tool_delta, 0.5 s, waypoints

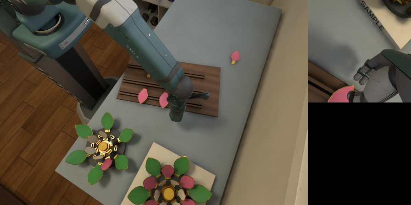R 85 635 239, 21 80 57, -27 60 -75, 24, tips 15 28 124, 21 67 125, 4 68 125. Base. Camera 710, -4 92 39, 100 4 0

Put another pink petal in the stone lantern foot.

R494510539500504504504t500496501i500501500m500500500
